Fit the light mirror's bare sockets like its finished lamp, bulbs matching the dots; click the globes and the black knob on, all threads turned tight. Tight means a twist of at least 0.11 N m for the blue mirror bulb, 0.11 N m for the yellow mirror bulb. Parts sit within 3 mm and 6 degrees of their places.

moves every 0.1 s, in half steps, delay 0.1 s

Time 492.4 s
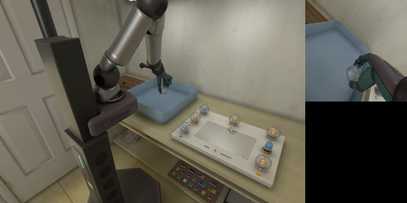C530 R515614482500600500555500584048t515514624i524577625m506577625r490543556l478541551e503497400

R607500392500516500500
R607500392498514499500
R606498394498514499500
R608498395498514499500
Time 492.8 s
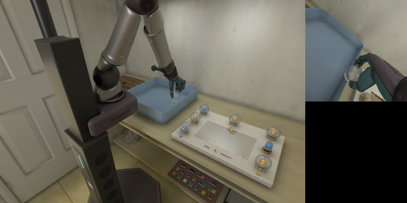C530 R533614465500600500561500579048t515514624i524577625m506577625r490543556l478541551e496494392

R609498393500516500500
R609498393501516498500
R607498392501516498500e507502504
R607498392498516499500e513506509
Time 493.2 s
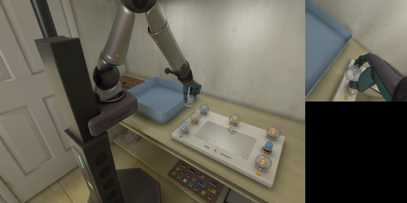C530 R552614446500600500569500573048t515514624i524577625m506577625r490543556l478541551e493493391

R606498394498516499500e521510512
R606498394498514499500i497483496m500484496e528516507
R606498394500516500500e535522503
R606498394500516500500e538528501
